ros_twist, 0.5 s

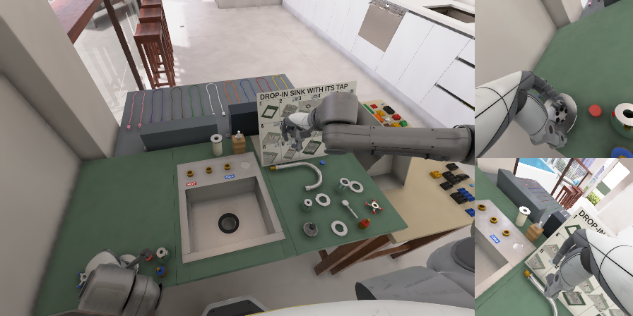R 576 -297 1043, 0 0 -100, 96 27 0, 11, tips 17 31 122, 18 70 124, 7 47 80, -11 43 71. L 333 283 885, 0 0 -100, -70 -72 0, 78, tips 11 -4 134, 26 -98 135, 7 -99 135, -11 -44 66. Base. Head -12 50. Camera 129 -17 1559, 63 -13 -77, -21 -98 0

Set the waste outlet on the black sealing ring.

right_twist: {linear: {x: 0.000, y: 0.000, z: 0.000}, angular: {x: 0.00, y: 0.00, z: 0.00}}
right_gripper: {position: 0.011}
right_thumb: {thumb_x: 0.000, thumb_y: 0.000, thumb_z: 0.000}
right_index: {index_x: 0.000, index_y: 0.000, index_z: 0.000}
right_middle: {middle_x: 0.000, middle_y: 0.000, middle_z: 0.000}
right_ring: {ring_x: 0.000, ring_y: 0.000, ring_z: 0.000}
left_twist: {linear: {x: 0.028, y: -0.024, z: 0.075}, angular: {x: 0.00, y: 0.00, z: -0.15}}
left_gripper: {position: 0.063}
left_thumb: {thumb_x: 0.000, thumb_y: 0.000, thumb_z: 0.000}
left_index: {index_x: 0.000, index_y: 0.000, index_z: 0.000}
left_middle: {middle_x: 0.000, middle_y: 0.000, middle_z: 0.000}
left_ring: {ring_x: 0.000, ring_y: -0.003, ring_z: -0.009}
cmd_vel: {linear: {x: 0.000, y: 0.000}, angular: {z: 0.000}}
head: {pan: 0.00, tilt: 0.00}
